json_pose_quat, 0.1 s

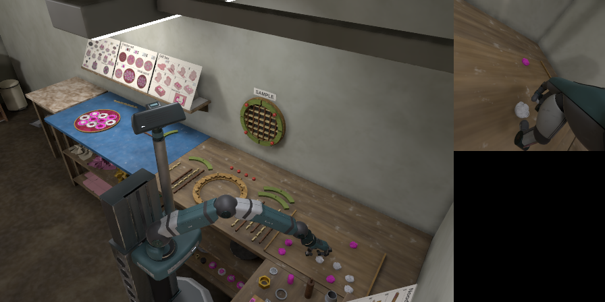R 631 462 44, 0 0 -100, 79 61 0, 30, tips 15 16 107, 16 78 108, 6 43 74. Base. Camera 893 -577 1393, -50 64 -59, 79 61 -1
{"arm": {"position": [0.631, 0.462, 0.044], "rotation": [0.000, -0.440, -0.898, 0.000], "gripper": 0.030, "thumb": [0.015, 0.016, 0.107], "index": [0.016, 0.078, 0.108], "middle": [0.006, 0.043, 0.074]}, "base": [0.000, 0.000, 0.000]}

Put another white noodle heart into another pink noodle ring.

{"arm": {"position": [0.637, 0.465, 0.036], "rotation": [0.001, -0.440, -0.898, 0.000], "index": [0.015, 0.079, 0.107]}}
